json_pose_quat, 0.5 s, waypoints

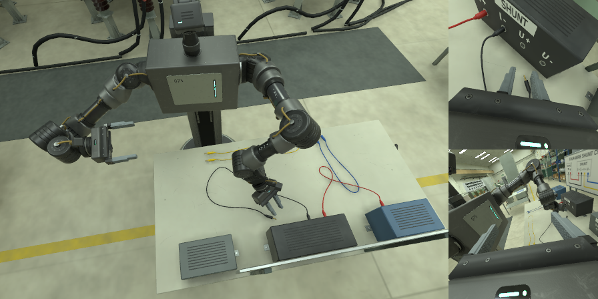R 394 -216 1178, -15 99 -7, 98 13 -16, 110. L 589 298 879, 57 47 -67, 63 -78 0, 32. Base. Camera 819 74 1828, -49 2 -87, 7 100 -1
{"right": {"position": [0.394, -0.216, 1.178], "rotation": [0.550, -0.520, -0.514, -0.403], "gripper": 0.110}, "left": {"position": [0.589, 0.298, 0.879], "rotation": [0.135, -0.862, -0.305, -0.381], "gripper": 0.032}, "base": [0.000, 0.000, 0.000]}

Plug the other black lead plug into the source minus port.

{"right": {"position": [0.393, -0.216, 1.178]}, "left": {"position": [0.589, 0.261, 0.847], "rotation": [0.183, -0.818, -0.373, -0.399]}}
